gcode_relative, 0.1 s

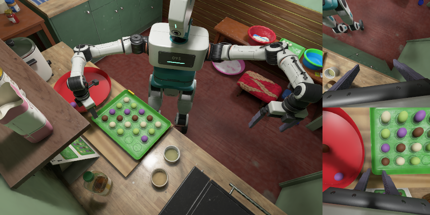R 454 -426 104, 0 1 -100, 68 73 1, 43. L 499 441 271, 0 0 -100, 0 100 0, 128. Base. Camera 918 -14 989, -53 -4 -85, -12 99 4

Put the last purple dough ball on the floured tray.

T1 G91 G1 X-8.1 Y-20.3 Z0.0
